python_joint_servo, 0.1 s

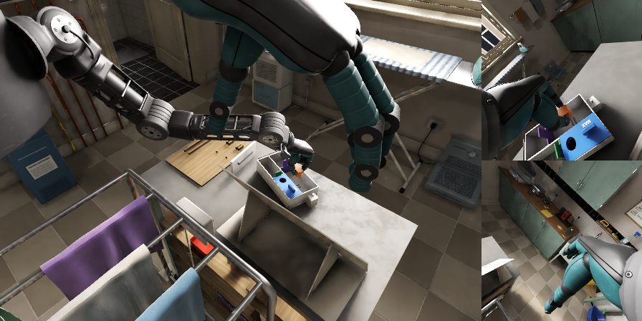R joints 111 13 -76 60 -109 91 -134, 658 -44 663, 0 0 -100, 100 0 0, 96, tips 15 -12 123, 21 106 124, 4 106 125, -13 107 122. L joints 20 20 4 74 -5 -66 39, 604 486 112, 0 -1 -100, -72 -70 1, 6, tips 15 -31 124, 16 -58 125, 7 -45 63, -10 -43 56. Torso joints 543. Base. Camera 697 -222 806, -29 67 -68, 93 37 -3
right.servo_j([1.939, 0.218, -1.324, 1.052, -1.897, 1.593, -2.346])
right.gripper.move(0.096)
right.move_thumb(0.015, -0.012, 0.123)
right.move_index(0.021, 0.106, 0.124)
right.move_middle(0.004, 0.106, 0.125)
right.move_ring(-0.013, 0.107, 0.122)
left.servo_j([0.346, 0.346, 0.072, 1.294, -0.082, -1.159, 0.674])
left.gripper.move(0.006)
left.move_thumb(0.015, -0.031, 0.124)
left.move_index(0.016, -0.058, 0.125)
left.move_middle(0.007, -0.045, 0.063)
left.move_ring(-0.010, -0.043, 0.056)
torso.move(0.543)
base.move(0.000, 0.000, 0.000)

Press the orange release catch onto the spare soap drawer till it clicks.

right.servo_j([1.938, 0.219, -1.323, 1.054, -1.897, 1.593, -2.345])
left.servo_j([0.502, 0.281, 0.018, 1.081, -0.200, -1.113, 0.785])
left.gripper.move(0.000)
left.move_thumb(0.017, -0.050, 0.118)
left.move_index(0.019, -0.040, 0.118)
